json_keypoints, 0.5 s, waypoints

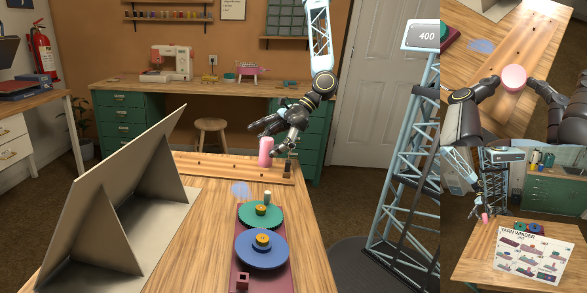R 449 -317 76, 69 -10 -72, -15 -99 -1, 52, tips 0 -39 176, 30 125 157, 0 36 178, -30 125 157. Camera 1010 380 463, -43 -81 -40, -89 46 2
{"arm": {"points": [366.5, -304.9, 162.2, 454.3, -281.7, 75.9, 443.2, -352.6, 75.5], "thumb": [0.0, -39.1, 175.9], "index": [30.3, 124.7, 156.8], "middle": [0.0, 35.9, 177.9], "ring": [-30.3, 124.6, 157.0]}}

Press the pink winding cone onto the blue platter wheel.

{"arm": {"points": [366.5, -304.9, 162.2, 452.2, -294.9, 75.9, 445.3, -339.4, 75.6], "thumb": [0.0, -16.3, 169.8], "index": [30.3, 116.0, 164.0], "middle": [0.0, 3.6, 167.8], "ring": [-30.3, 116.1, 164.0]}}
